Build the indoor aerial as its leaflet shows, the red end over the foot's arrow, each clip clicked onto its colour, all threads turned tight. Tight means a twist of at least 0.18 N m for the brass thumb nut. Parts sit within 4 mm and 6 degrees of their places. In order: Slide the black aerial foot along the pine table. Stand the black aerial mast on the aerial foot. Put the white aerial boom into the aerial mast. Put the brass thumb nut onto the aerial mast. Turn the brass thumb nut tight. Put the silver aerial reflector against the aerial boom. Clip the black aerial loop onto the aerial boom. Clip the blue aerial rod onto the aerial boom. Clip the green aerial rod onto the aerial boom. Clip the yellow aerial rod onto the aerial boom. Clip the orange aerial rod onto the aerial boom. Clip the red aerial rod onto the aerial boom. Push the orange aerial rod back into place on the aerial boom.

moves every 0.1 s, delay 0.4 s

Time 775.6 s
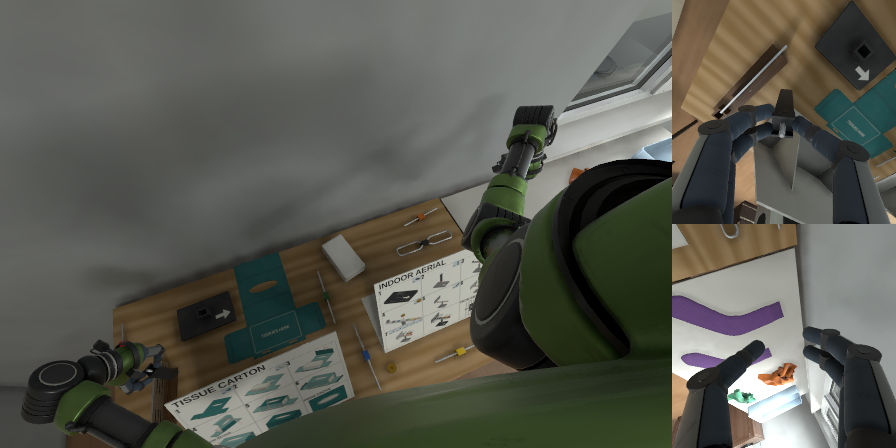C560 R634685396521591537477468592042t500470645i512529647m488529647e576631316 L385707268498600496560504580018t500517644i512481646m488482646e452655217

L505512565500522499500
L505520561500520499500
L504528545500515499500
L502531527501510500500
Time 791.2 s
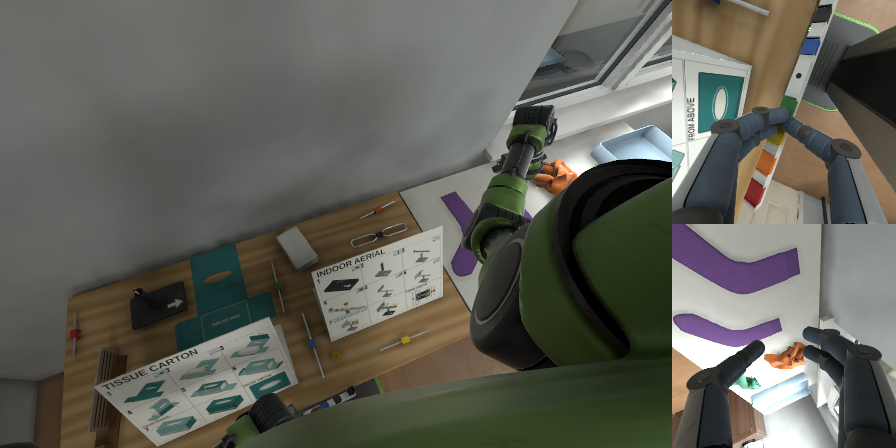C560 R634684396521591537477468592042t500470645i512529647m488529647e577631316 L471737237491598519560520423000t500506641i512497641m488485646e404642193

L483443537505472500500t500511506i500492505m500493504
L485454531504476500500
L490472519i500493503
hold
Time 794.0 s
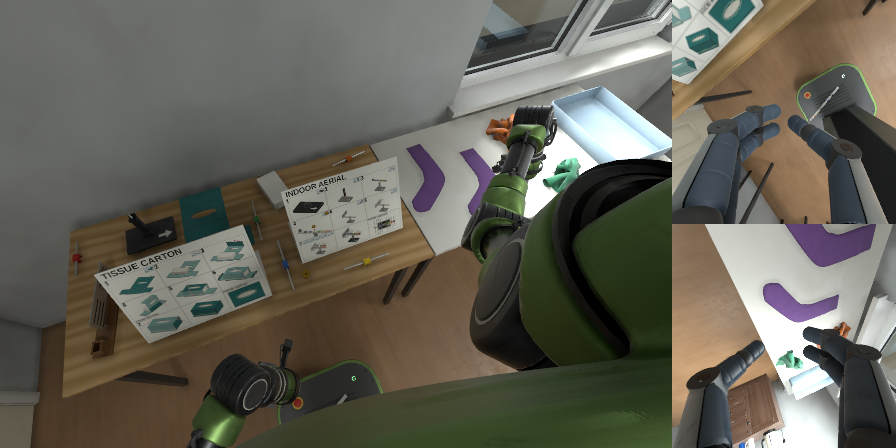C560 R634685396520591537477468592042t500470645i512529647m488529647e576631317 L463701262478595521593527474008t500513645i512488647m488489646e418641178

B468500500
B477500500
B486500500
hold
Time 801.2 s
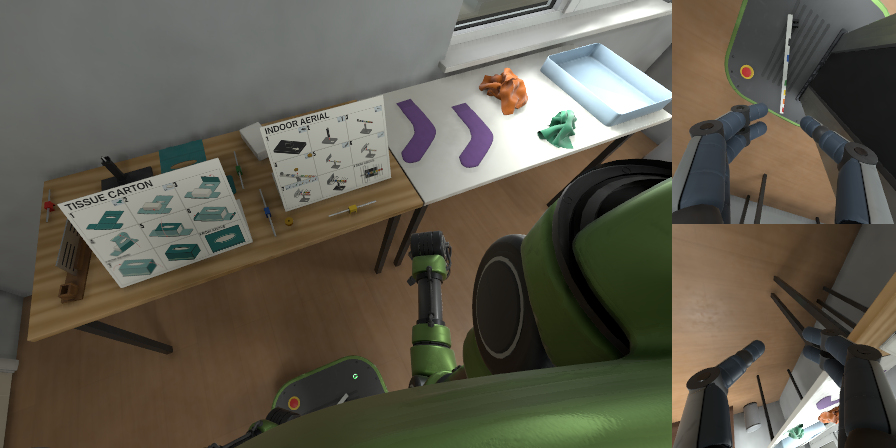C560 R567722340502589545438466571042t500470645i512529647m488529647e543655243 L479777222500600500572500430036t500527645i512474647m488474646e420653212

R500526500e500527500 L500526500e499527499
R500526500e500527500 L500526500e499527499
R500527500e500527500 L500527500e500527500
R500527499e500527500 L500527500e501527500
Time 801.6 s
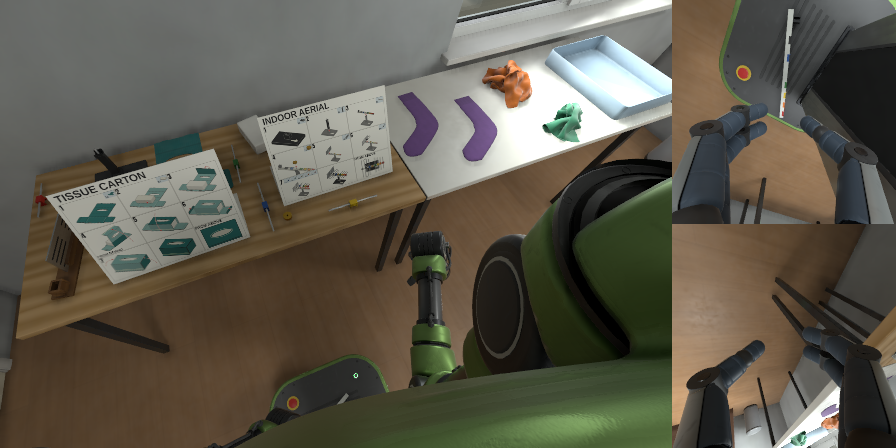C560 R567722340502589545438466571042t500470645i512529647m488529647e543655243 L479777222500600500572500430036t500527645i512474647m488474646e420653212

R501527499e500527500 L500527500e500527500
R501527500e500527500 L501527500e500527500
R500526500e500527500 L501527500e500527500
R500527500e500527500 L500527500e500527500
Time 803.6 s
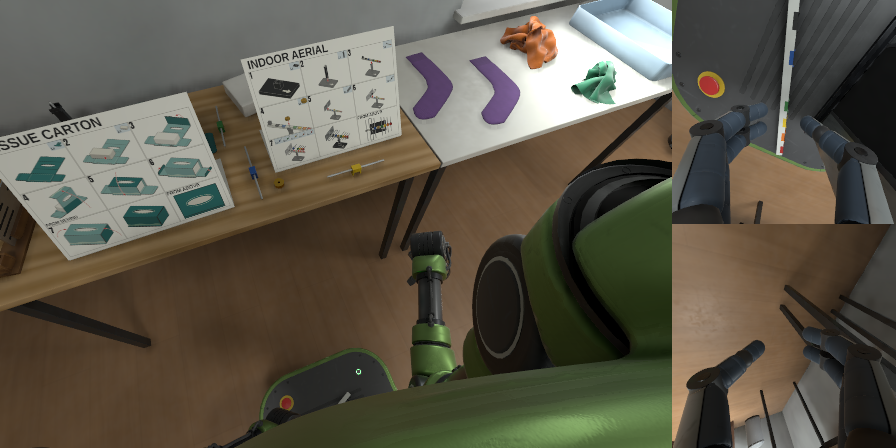C560 R567722340502589545438466571042t500470645i512529647m488529647e543654243 L479777222500600500572500430036t500527645i512474647m488474646e420652212

L500506499
R500503500
hold
hold
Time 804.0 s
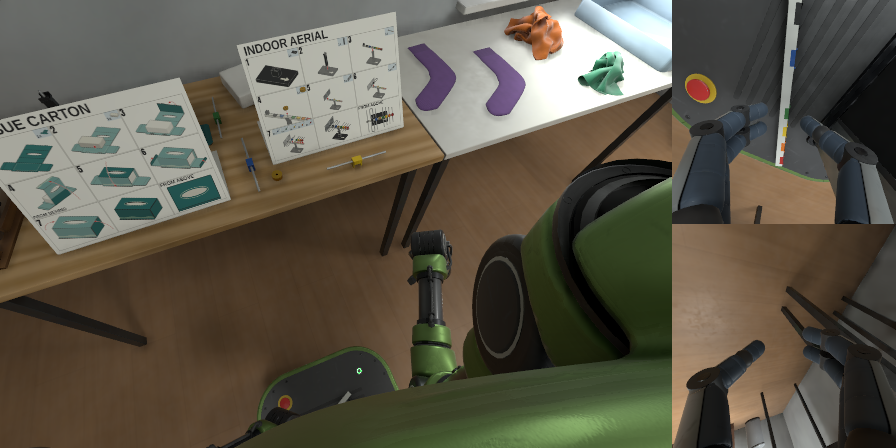C560 R567720340502589545438466571042t500470645i512529647m488529647e543653243 L479775222500600500572500430036t500527645i512474647m488474646e419652211

hold
L501509501500500499500
L502517502
L503527502
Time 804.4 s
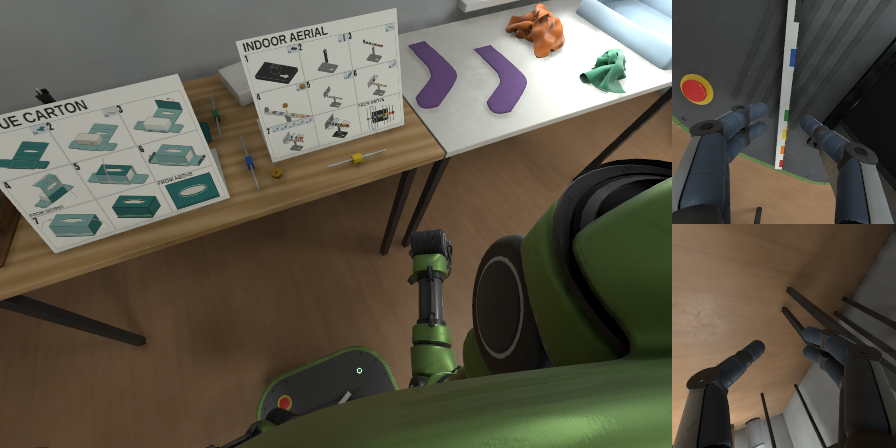C560 R567720340502589545438466571042t500470645i512529647m488529647e543653243 L479775222500600500572501430036t500527645i512474647m488474646e418652211

L503530502t500497500i500503500m500503500
L502526501t500495499i500504499
L501518500t500497500i500503500
L500510500t500490500i500510500m500509500
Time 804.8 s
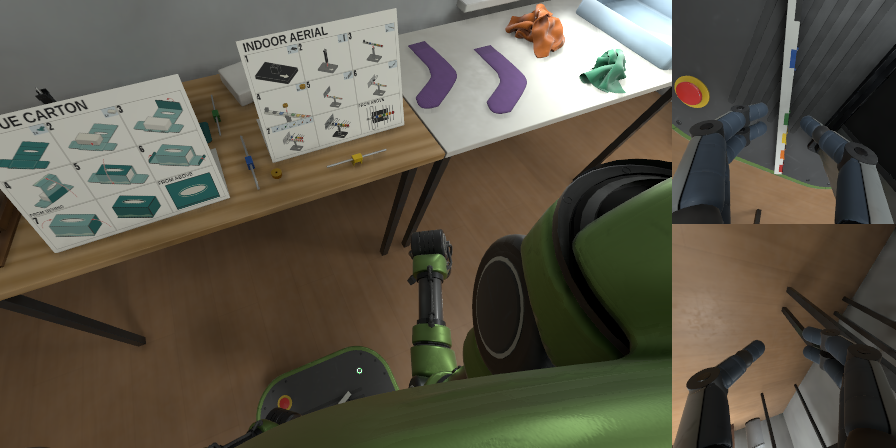C560 R567720340502589545438466571042t500470645i512529647m488529647e543653243 L479779223500600500572500430036t500527645i512474647m488474646e421652212

Lt500489500i500511500m500511500
L500496500t500490500i500511500m500511500
L500489500t500495500i500505500m500505500
L500484499t500499500i500501500
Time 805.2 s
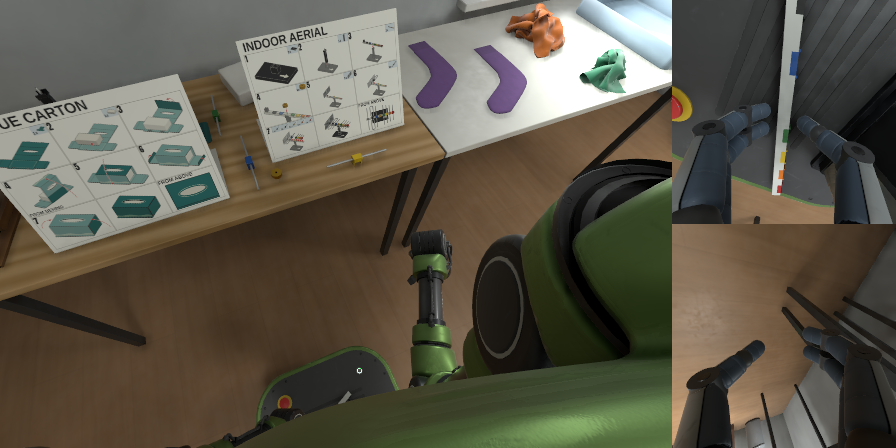C560 R567721340502589545438466571042t500470645i512529647m488529647e542653243 L480787223500600500572500430029t500523645i512477646m488477646e430654217

L500485500t500492496i500506497m500505498
L499489499t500484492i500513494m500511495
L500494500t500479489i500517492m500515493
hold
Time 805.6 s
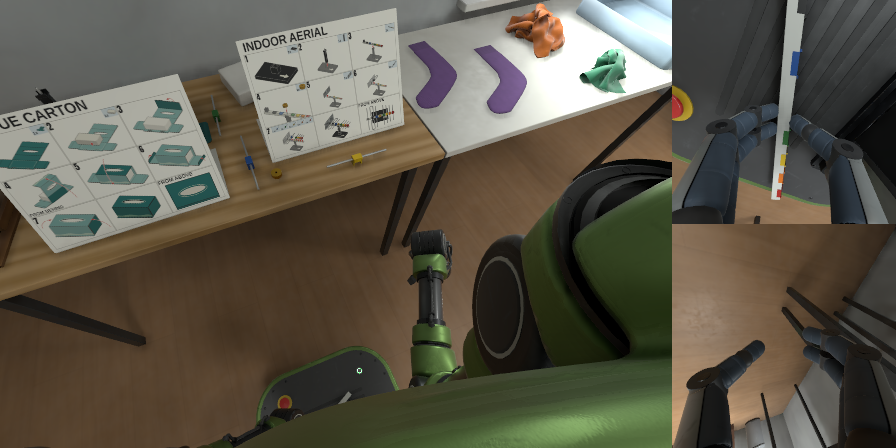C560 R567721340502589545438466571042t500470645i512529647m488529647e542653243 L480785223500600500572500430012t500514646i512486647m488486647e430654217

Lt500482491m500515494
hold
hold
R500499500 L500499500
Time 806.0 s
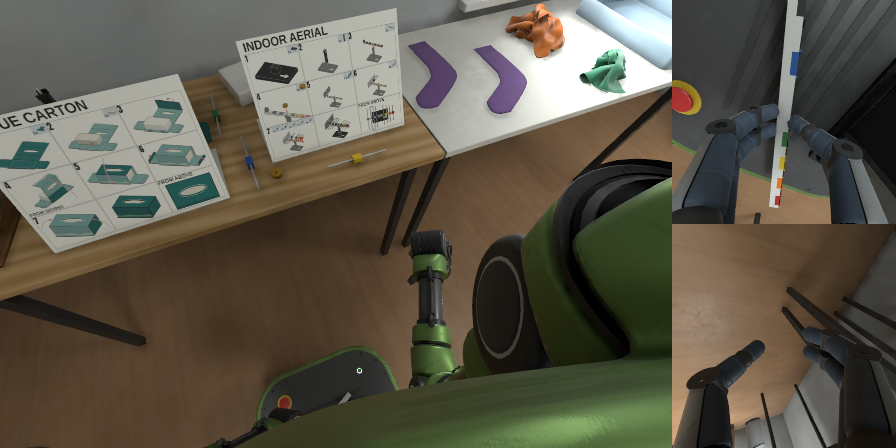C560 R567721340502589545438466571042t500470645i512529647m488529647e543653243 L480782223500600500572500430008t500512644i512487646m488487646e425654214

R500496500e500496500 L500496500e500496499
R500491500e500491500 L500491500e501492500
R500485500e500485500 L500485500e501485500
R500480499e500480500 L500480500e501480500
R500475499e500476499 L500475500e500476499
R500470499e500474499 L500470500e497473498
R500467500e500473499 L500467500e495472497
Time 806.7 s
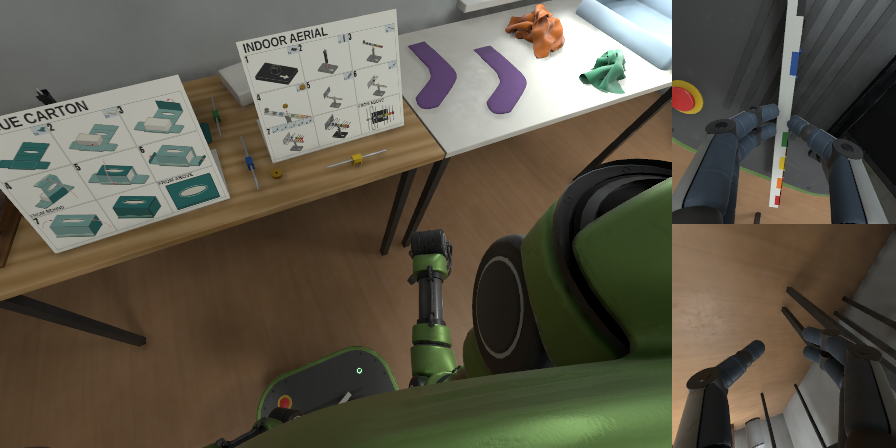C560 R567720340502589545438466571042t500470645i512529647m488529647e543653243 L480782223500600500572500430008t500512644i512487646m488487646e425653214

R500467500e500473500 L500467499e495472497
R500470500e500473500 L500470499e497472498
R500472500e500473500 L500472499e499473499
R501474499e500473500 L500474500e502473500
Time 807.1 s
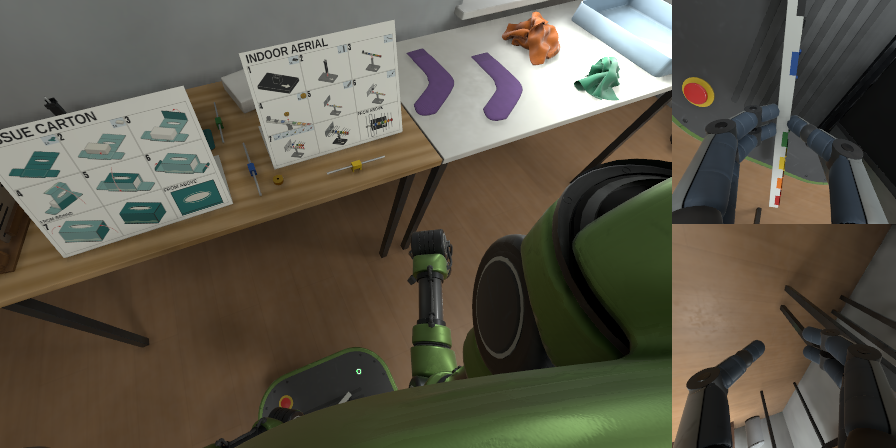C560 R567720340502589545438466571042t500470645i512529647m488529647e542652243 L480781223500600500572500430008t500512644i512487646m488487646e425652214

R501473500e500473500 L500473500e502473500
R500472499e500472500 L500472500e501472500
R500471500e500472500 L500471500e500472499
R500472500e500472500 L500472499e500472500
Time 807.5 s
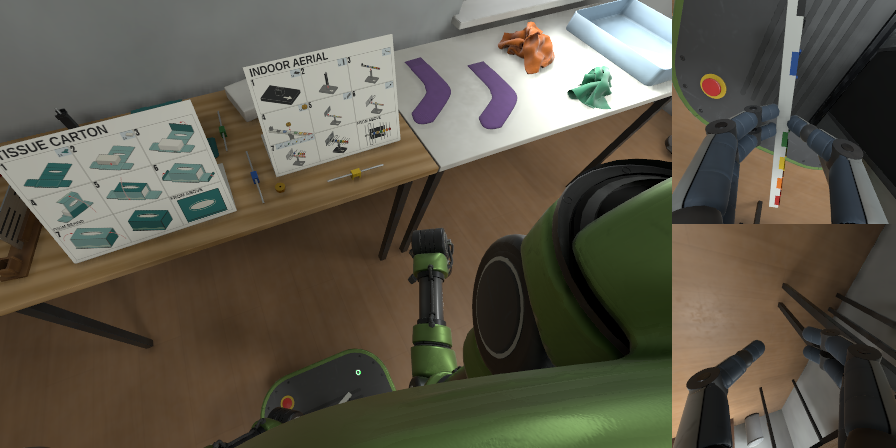C560 R567719340502589545438466571042t500470645i512529647m488529647e543653243 L480780223500600500572500430008t500512644i512487646m488487646e423653213

R500473500e500472500 L500473500e502473500
R500473499e500472500 L500473500e501472500
R500471499e500472499 L500471500e500472499
R500472499e500472499 L500472499e500472500
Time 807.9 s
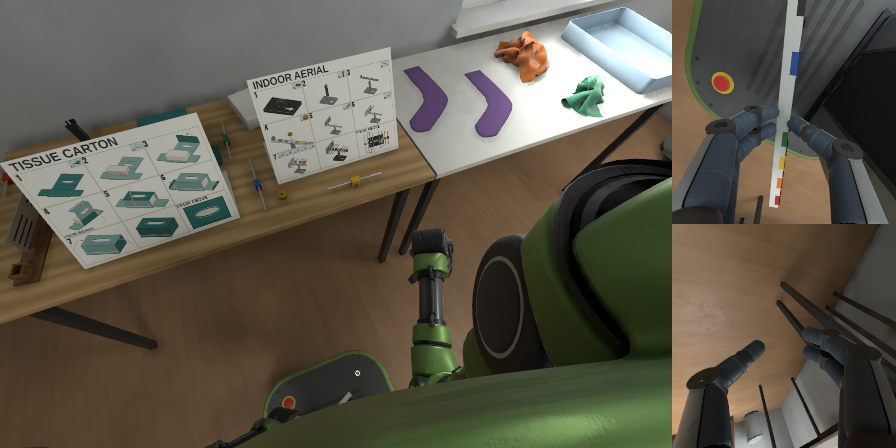C560 R567719340502589545438466571042t500470645i512529647m488529647e542653243 L480780223500600500572500430008t500512644i512487646m488487646e423653213

R500472500e500472500 L500472499e500472500
R500472500e500472500 L500472500e500472500
R500471500e500472500 L500471500e500472499
R500472500e500472500 L500472500e500472499
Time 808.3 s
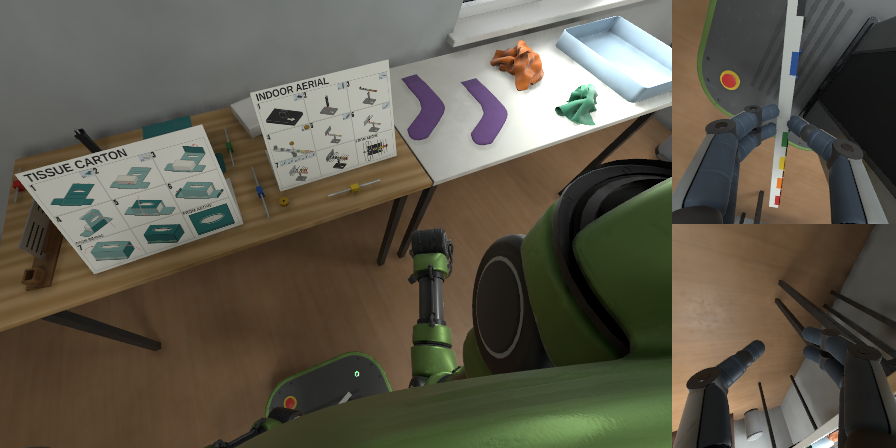C560 R567719340502589545438466571042t500470645i512529647m488529647e542653243 L480780223500600500572500430008t500512644i512487646m488487646e424653213

R500473499e500472500 L500473499e501473500
R500472499e500472500 L500472500e501473500
R500472499e500472500 L500472500e501472500
R500471500e500472500 L500471500t500483492i500517492m500516493e500472499
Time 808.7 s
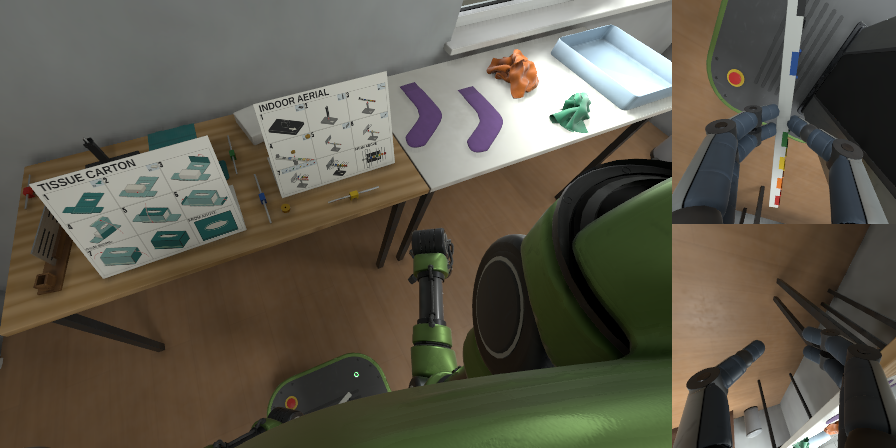C560 R567719340502589545438466571042t500470645i512529647m488529647e542653243 L480780223500600500572500430008t500512644i512487646m488487646e424653213

R500473500e500472500 L500473499e501472500
R500472500e500472500 L500472499e501472500
R500474500e500472500 L500474500e503472501
R500477500e500472500 L500477500e506473502
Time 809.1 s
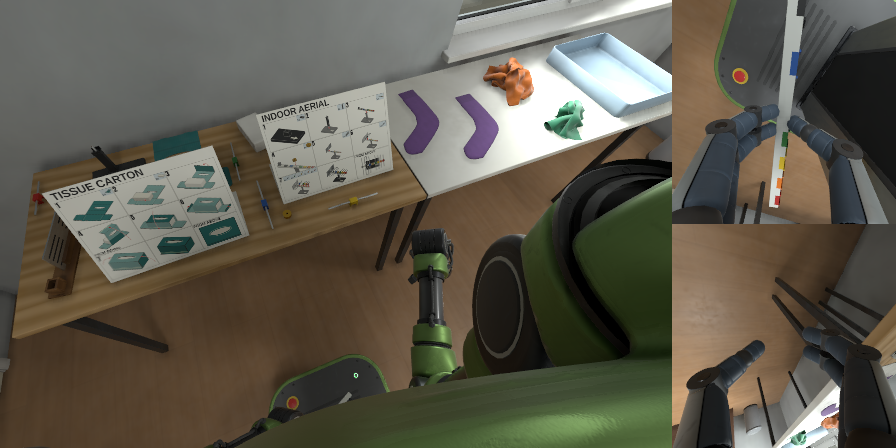C560 R567719340502589545438466571042t500470645i512529647m488529647e542653243 L480780223500600500572500430008t500512644i512487646m488487646e424653213

R500482499e500477500 L500482500e506478503
R500488500e500484500 L500488500e504485502
hold
R500497500 L501497500
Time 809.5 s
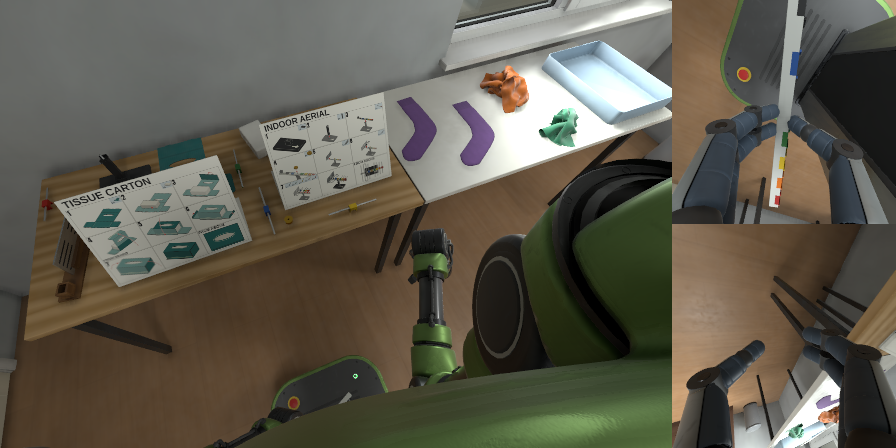C560 R567719340502589545438466571042t500470645i512529647m488529647e542653243 L480780223500600500572500430008t500512644i512487646m488487646e424653214

hold
hold
hold
R488494503500494500500i500499500m500499500 L499485503500498497500
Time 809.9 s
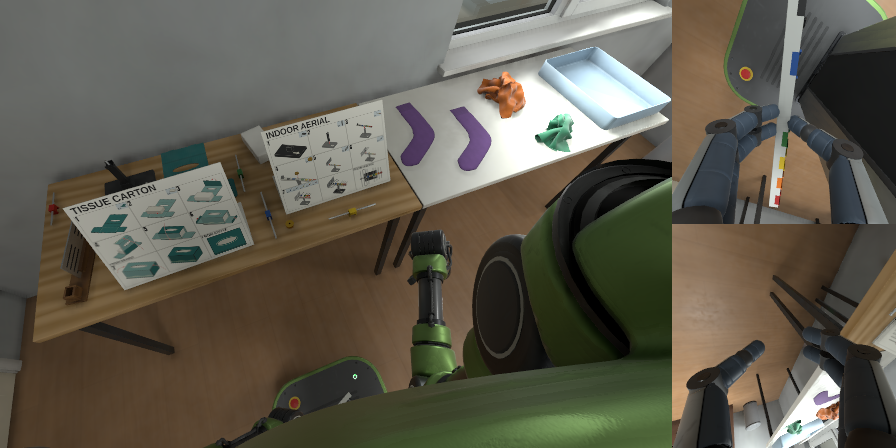C560 R567721340502589545438466571042t500470645i512529647m488529647e542653243 L480782223500600500572500430008t500512644i512487646m488487646e426653214

R475490506501488500500t500510498i500492498m500492498 L498471508501494494500
R462486509501482500500t500503500i500497500m500497500 L495459519503490491500
R455484510501479501500t500513497i500490498m500490498 L494456527504486489500
R453483510501478501500t500498501i500502501m500502501 L492459534504484487500
R453483510500477501500 L493464536504484487500
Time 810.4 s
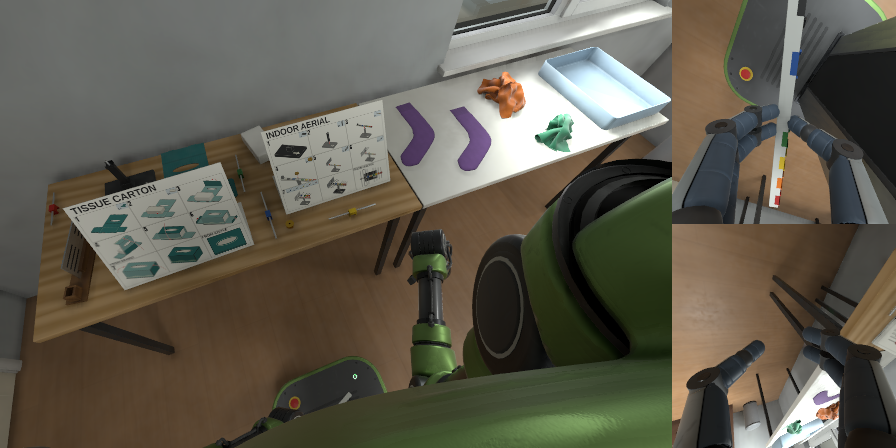C560 R566720340502589545437466570042t500470645i512529647m488529647e543653243 L480781223501600500572499430008t500512644i512487646m488487646e425653214

R453483508500477501500 L493468538504484486500
R453483508500477501500 L493471539505483486500
R453483506500477501500 L492472539505482485500
R452484506500476501500 L491472540505481485500
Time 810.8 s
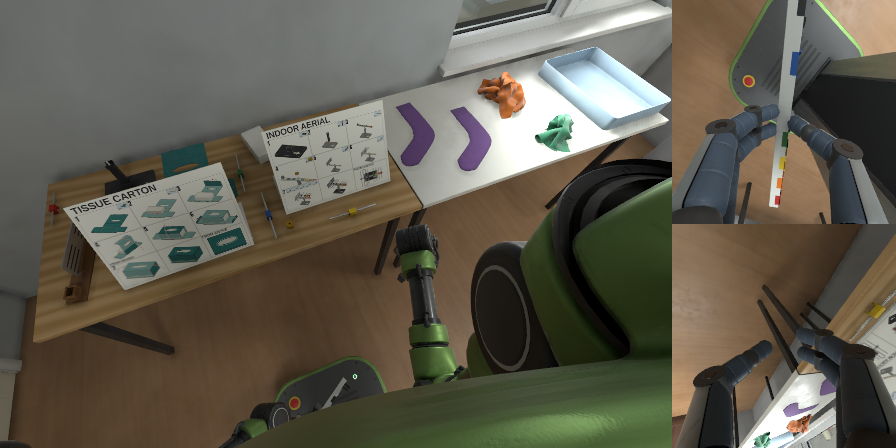C560 R553716344492589545424465554025t500479644i512521646m488521646e546653243 L479768231512599504580492441008t500512644i512487646m488487646e419649198

R452483505499476501500 L491472539504481485500
R452483504499476501500 L492473539504481485500
R453482503499476500500 L492474538504481485500
R453483501499476500500 L492474537505481484500
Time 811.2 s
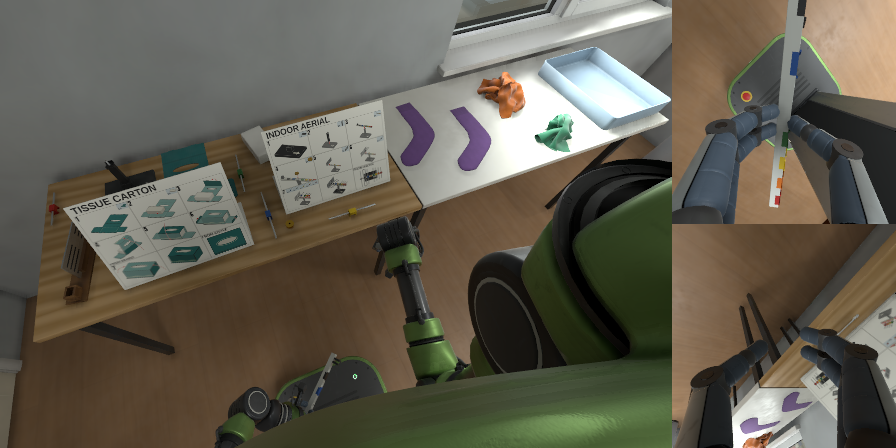C560 R537710347480589541412465533035t500474645i512526647m488526647e548654245 L477758244527596512588480456008t500512644i512487646m488487646e435647185

R453482501499476500500 L493475536505480484500
R453482500499476500500 L493475535505480484500
R454481500499476500500 L494475535505481484500
R454482499499476499500 L493475535505481484500
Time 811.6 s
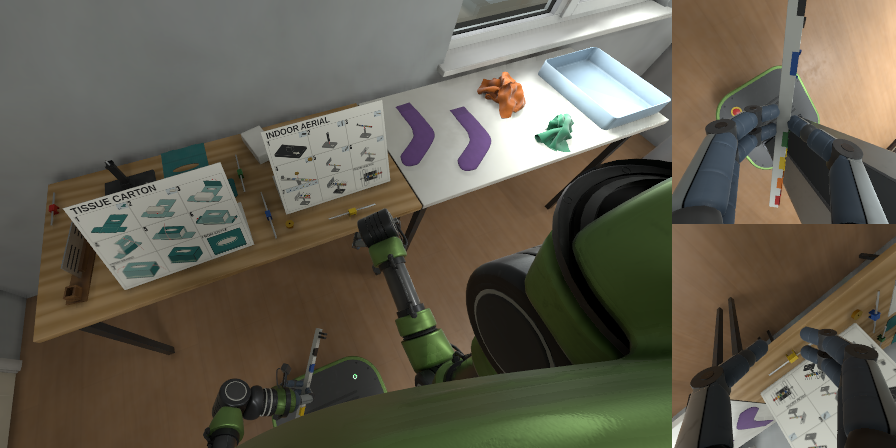C560 R521705348469589533407465508035t500473645i512526647m488526647e549655250 L475748257540589523591466474008t500512644i512487646m488487646e449647186

R455482498499476499500 L493475535505481484500
R455481497499476499500 L493475535504481484500
R455481497499476498500 L494475535504481484500
R455480497499476498500 L494475535505481484500
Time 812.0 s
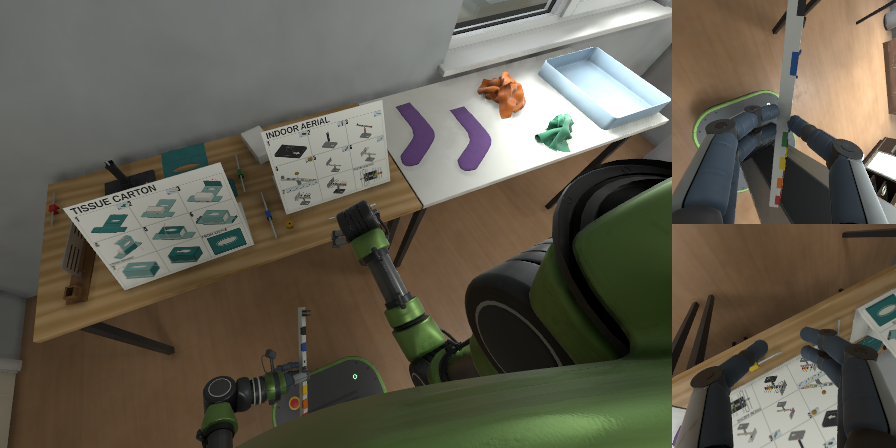C560 R505699349462590523408466483035t500473645i512526647m488526647e548655256 L473740269548579537587451492008t500512644i512487646m488487646e456648190

R455480497499476498500 L494474536505481485500
R455479496499476498500 L494474537505481485500
R454479496499476497500 L494472538505481484500
R453478495499476497500 L494472539505481484500
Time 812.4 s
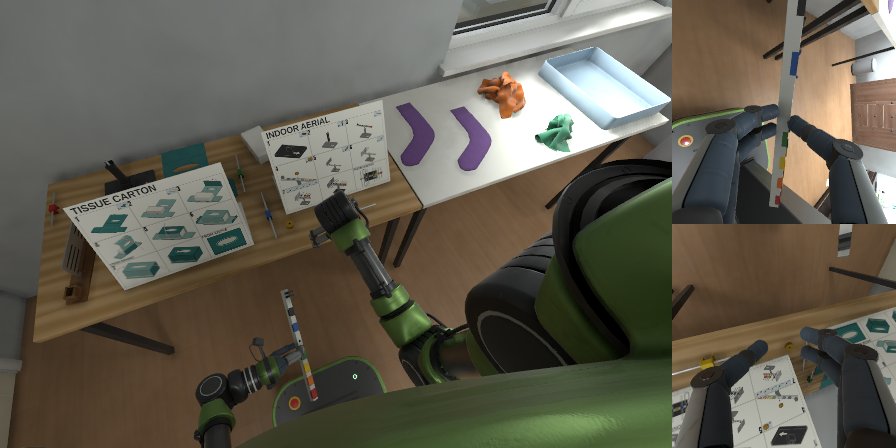C560 R490693348459591511415467459035t500473645i512526647m488526647e544655264 L471732281553568551576436507008t500512644i512487646m488487646e456649192

R452478495499477497500 L494470541505481484500
R452480493498477496500 L494469542504480484500
R455487489497478495500 L494467545504481484500
R460497484495479493500 L493466547504481484500t500484493i500518492
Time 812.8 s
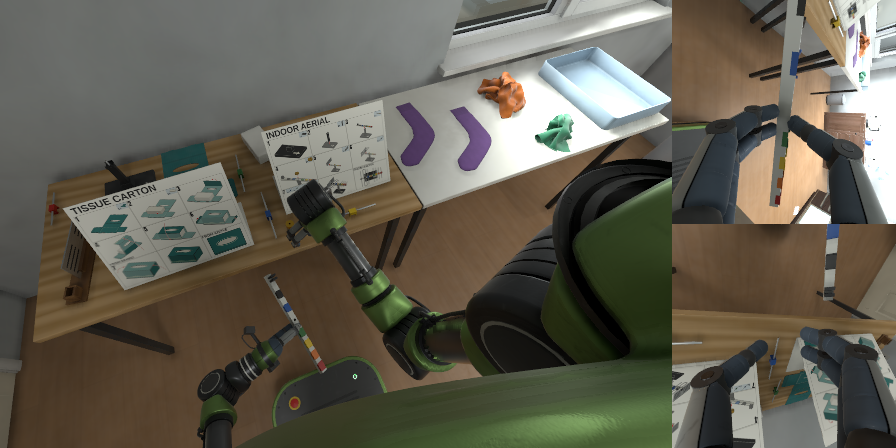C560 R475687347461592499428469438035t500473645i512526647m488526647e536654272 L469723294551556565561423519008t500512644i512487646m488487646e453650192

R472510481495483493500 L494468545504483487500
R485521481495488493500 L495472538503486489500
R495522485 L498480526503491493500
R499516491498497498500
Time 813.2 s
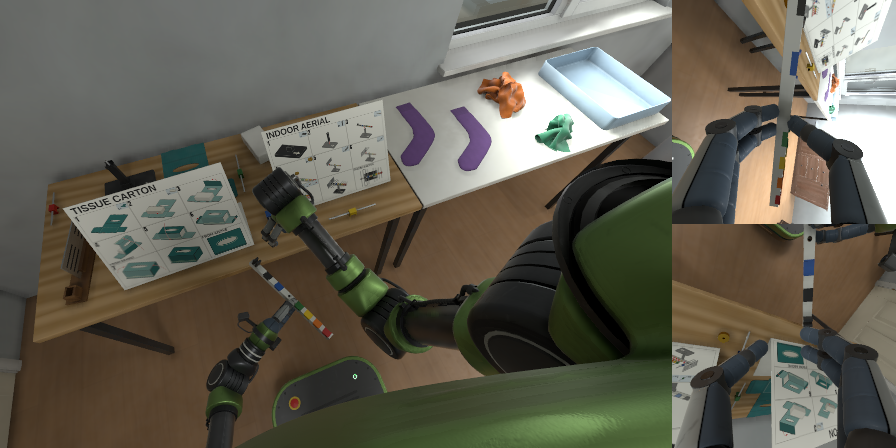C560 R459681345467594487446470421035t500473645i512526647m488526647e526651281 L467713308544544578540412526008t500512644i512487646m488487646e447651193

hold
L500498501
L500499500
hold
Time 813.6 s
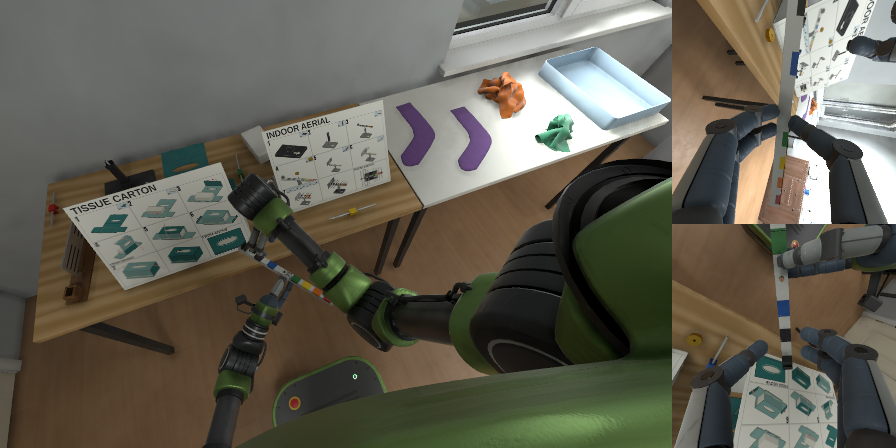C560 R453686339478595477457469415035t500473645i512526647m488526647e521649282 L465703322536536586523407529008t500512644i512487646m488487646e443652197

hold
hold
hold
L501498499
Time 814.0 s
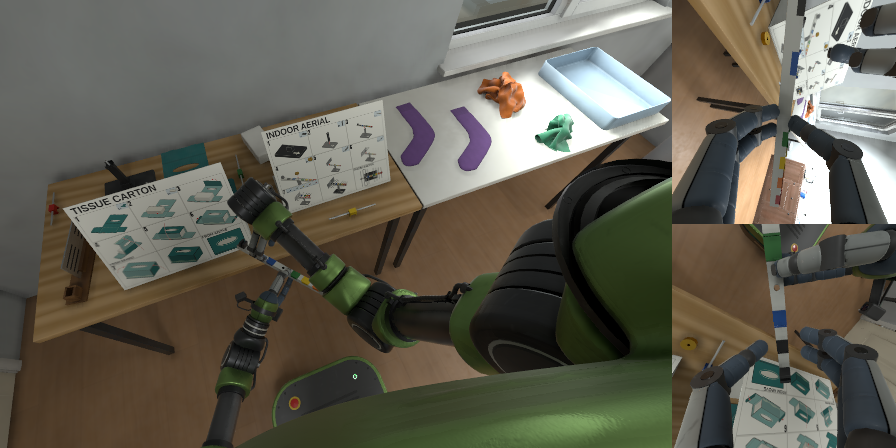C560 R452688338478595476457469415035t500473645i512526647m488526647e521649282 L465702324535534587522407528008t500512644i512487646m488487646e442652198

R502499499
hold
L501499499
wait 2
R499507497501501499500
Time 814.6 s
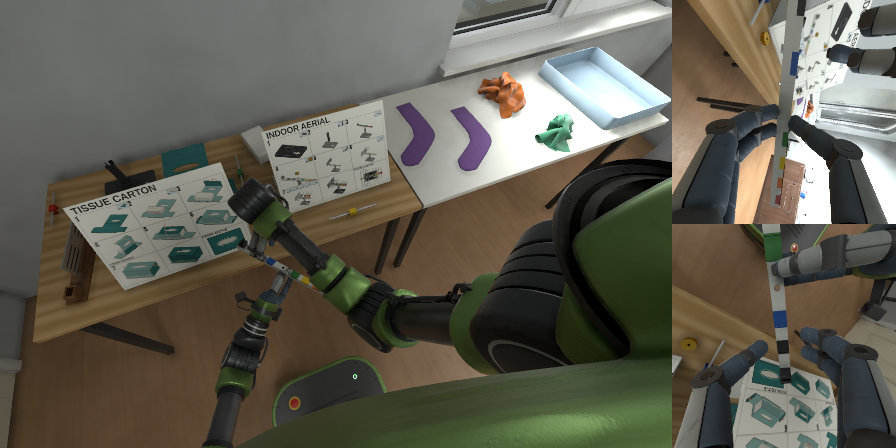C560 R452688338478595476457469415035t500473645i512526647m488526647e521649282 L465702324535534587522407528008t500512644i512487646m488487646e442652198

R497515496
R496524494501501499500
R495527494501501499500i500499500m500499500
R496525494t500507498i500494498m500494498
R496519495t500502500i500497500m500497500
R498511497501500500500t500509497i500493498m500493498
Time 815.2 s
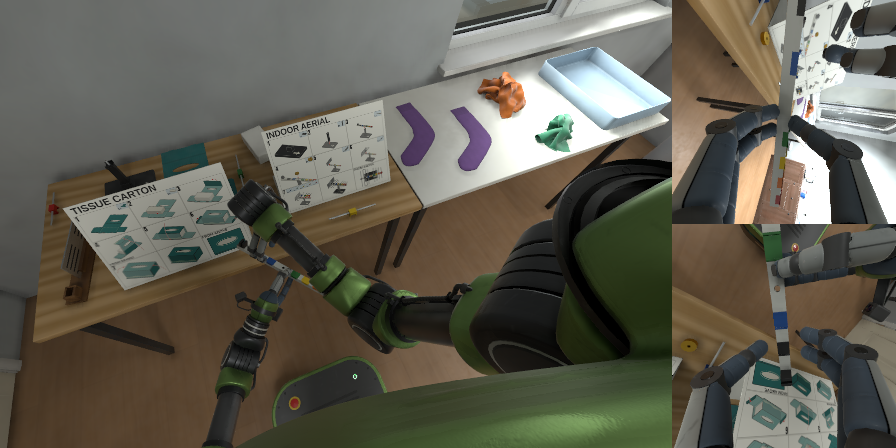C560 R452689338479595477456470415035t500473645i512526647m488526647e521650282 L465702324535534587522407528008t500512644i512487646m488487646e442652198

Rt500499501i500501501m500501501
R501501499
Rt500500502i500498501m500498501
Rt500507500i500493500m500493500
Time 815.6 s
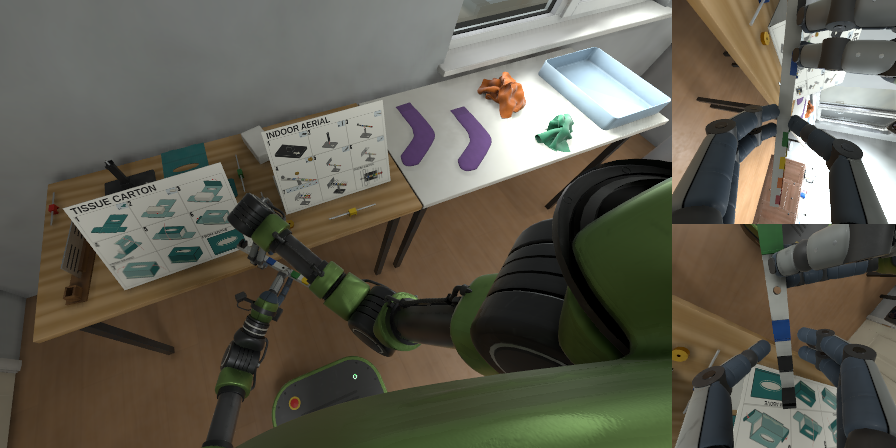C560 R450698336480595478455471415028t500477645i512522646m488522646e521650280 L465702324535534587522407528008t500512644i512487646m488487646e442652198

Rt500507498i500495499m500495499
Rt500503500i500497500m500497500
Rt500504500i500496500m500496500
Rt500498501
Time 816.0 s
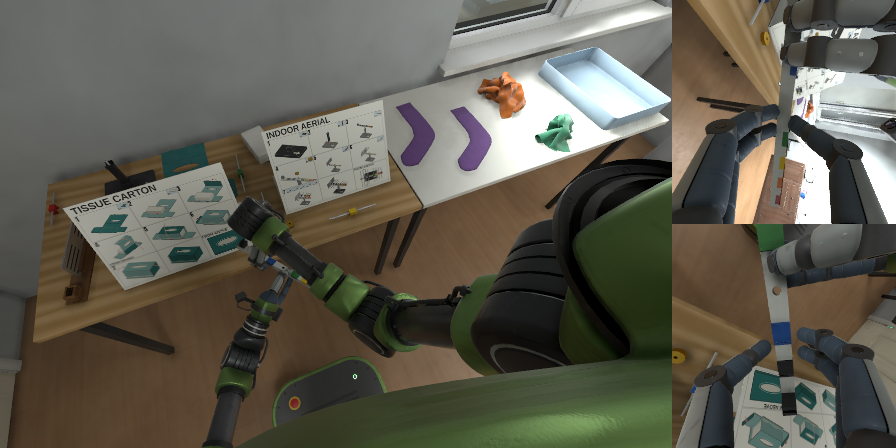C560 R450699336480595478455471415028t500477645i512522647m488522647e521650280 L465702324535534587522407528008t500512644i512487646m488487646e442652198

Ri500495500m500495500
Rt500510496i500494497m500493497
Rt500521490i500488494m500488494
Rt500527486i500483492m500484492
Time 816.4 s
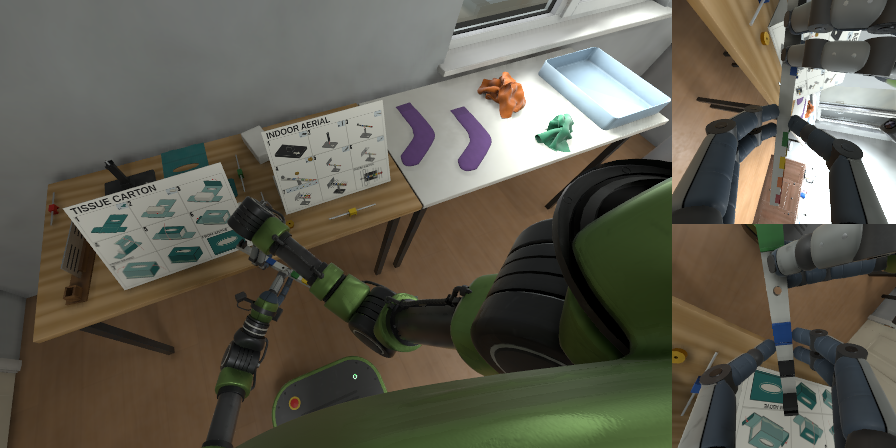C560 R450699336480595478455471415017t500483645i512517646m488517646e521650280 L465702324535534587522407528008t500512644i512487646m488487646e442652198

Rm500483492
Rt500523488i500482492m500482492
Rt500523489
hold
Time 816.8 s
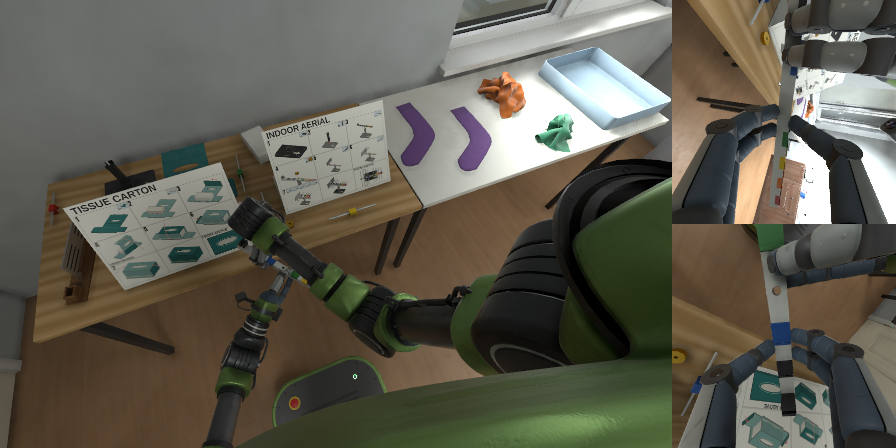C560 R450699336480595478455471415014t500483645i512514646m488514646e521650280 L465702324535534587522407528008t500512644i512487646m488487646e442652198

hold
Lt500492497i500509496m500509497
Lt500499500i500501500m500501500
Lt500501500i500499500m500499500
Lt500503500i500497500m500497500
Lt500504499i500497499m500497499
Lt500509500i500492500m500492500
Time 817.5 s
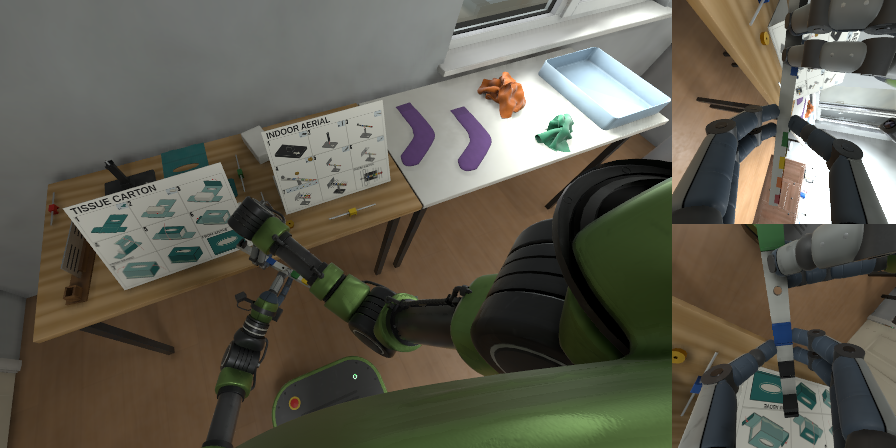C560 R450699336480595478456471415012t500485644i512514646m488514646e521650280 L465702324535534587522406528009t500513645i512487646m488487646e442652198

Lt500511500i500490500m500490500
Lt500509501
hold
hold
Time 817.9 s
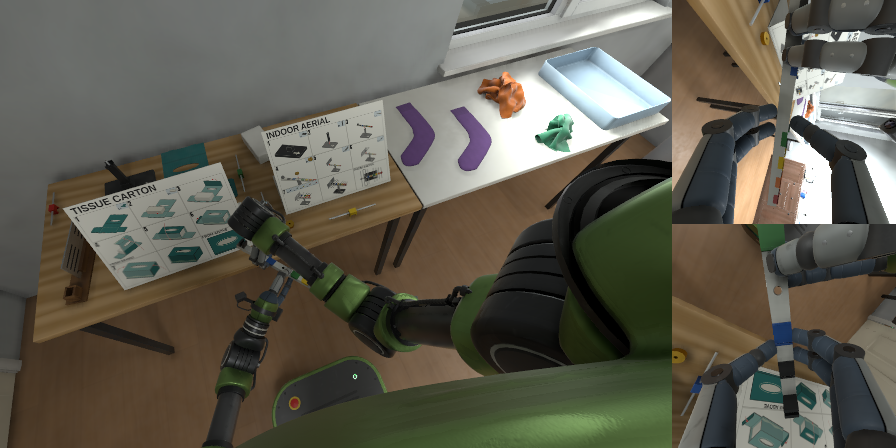C560 R450699336480595478456471415012t500485644i512514646m488514646e521650280 L465702324535534587522407528016t500516644i512484646m488483646e442652198

L499498495
L496494487
L492491476
L489487468
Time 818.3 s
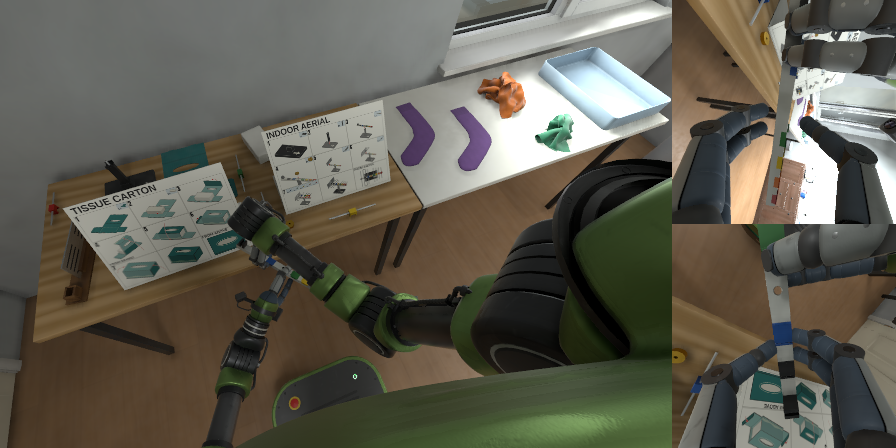C560 R450699336480595478456471415012t500485644i512514646m488514646e521650280 L465702324535534587522407528035t500526645i512475646m488474646e442652198

L488486465
L489487468
L492490476
L495494486
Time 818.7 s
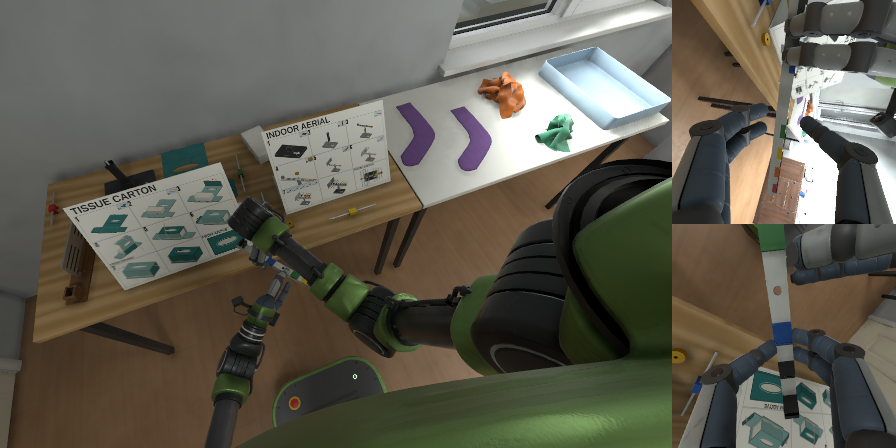C560 R450699336480595478456471415012t500485644i512514646m488514646e521650280 L463700319535534587522407528036t500527645i512474646m488474646e443651194

L498497493
hold
hold
hold
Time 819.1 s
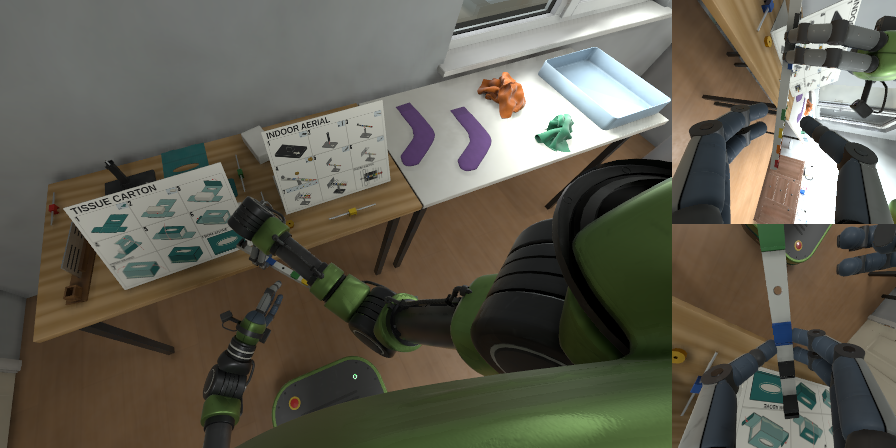C560 R450699336480595478456471415012t500485644i512514646m488514646e521650280 L459696310535534587522407528036t500527645i512474646m488474646e449647185

R498486499501497499500 L498502501501501500500
R495473501502494499500t500522490i500481492 L494508504502503499500
R488458504504489498500 L485524510503506499500
R481450506505484497500 L475540515503510500500
R475448508506481496500 L461545516500514503500
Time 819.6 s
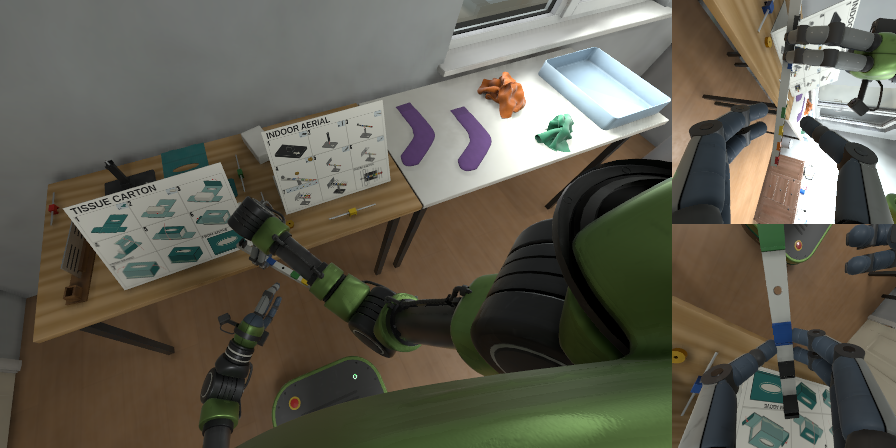C560 R450699336480595478456471415012t500485644i512514646m488514646e521650280 L459696308535534587522407528036t500527645i512474646m488474646e450647184

R472450509506479496500 L449539513495516506500
R471454510506479496500 L438524504489515509500
R470455509507479496500 L433509494485512511500
R471455509507479496500 L432497484482508513500
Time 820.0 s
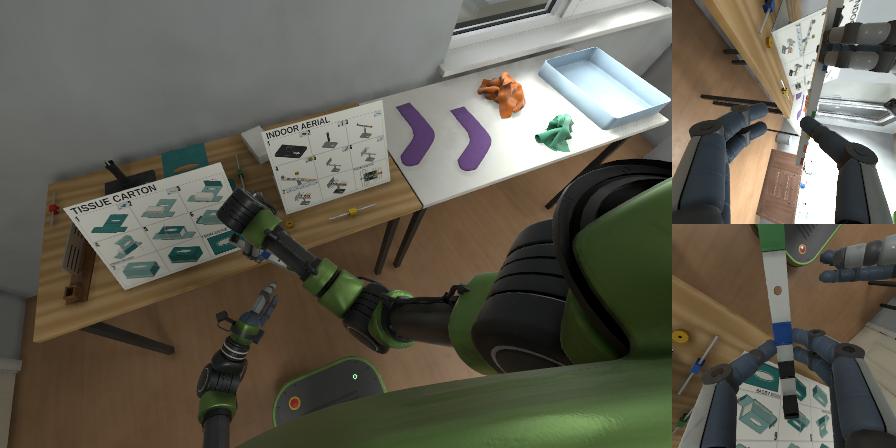C560 R447688337484597480464475410012t500485644i512514646m488514646e517648283 L455702311540531586523406524036t500527645i512474646m488474646e452650194

R470455508507479497500 L434490479480505515500
R469454509507479497500 L437488476479502515500
R468453510507480497500 L440489475479501516500
R471456510506483497500 L443491475480501515500
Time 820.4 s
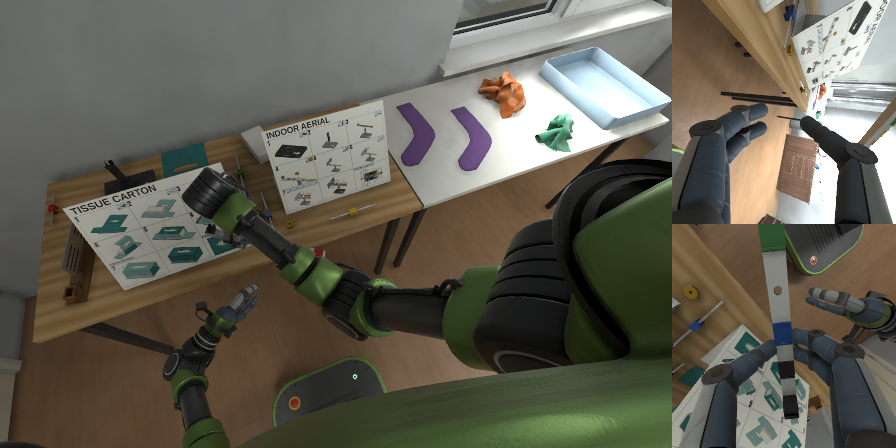C560 R439675340492598483483482403012t500485644i512514646m488514646e507643286 L440712314550539577532409525036t500527645i512474646m488474646e449655214

R475462509505486498500 L444492476480501516500
R483474506503491499500 L446494476480501515500
R490483503 L446495477479500516500
R497492501501498500500 L446496477479500515500
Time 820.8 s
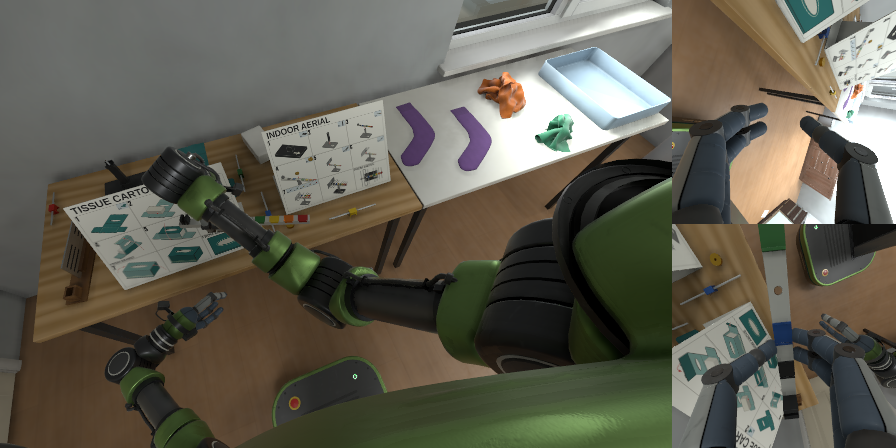C560 R427658344500600491509491401012t500485644i512514646m488514646e497636291 L415710307545565561549424543036t500527645i512474646m488474646e447655219

L445496478480501515500
L443495479480501515500
L442493479480501515500
L441490480480501515500
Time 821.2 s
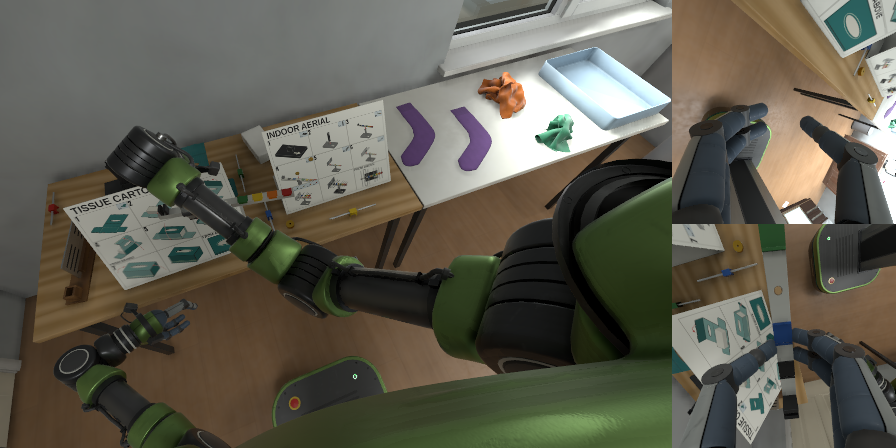C560 R421649347503600495521495402012t500485644i512514646m488514646e490629293 L399709299535581547560442555036t500527645i512474646m488474646e442655223

L443488481480501515500
L450487485483501513500
L460488488486501511500
L475491493
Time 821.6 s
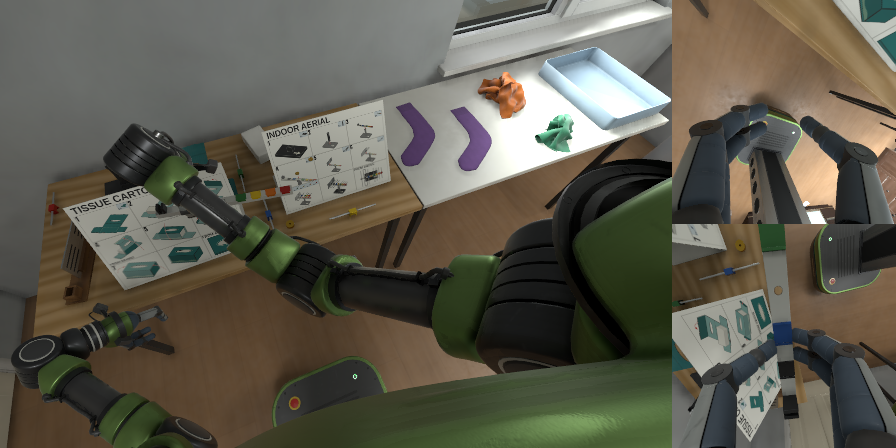C560 R420647347503600496522495403012t500485644i512514646m488514646e490629293 L377708291518596524569471566036t500527645i512474646m488474646e432655227

hold
L498498498498500501500
hold
hold
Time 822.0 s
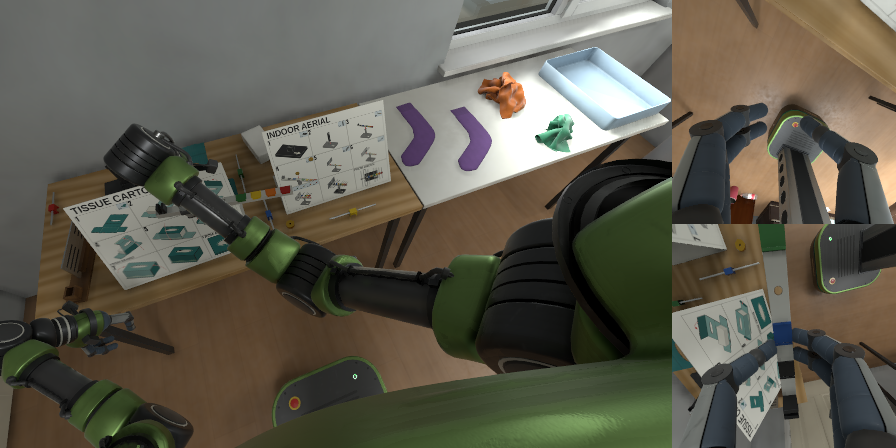C560 R420648347503600496522495403012t500485644i512514646m488514646e490629293 L359705286503600504573495569036t500527645i512474646m488474646e422652232

L501499500
B501501500
B505503500
Rt500521490i500480491m500481492 B512507500
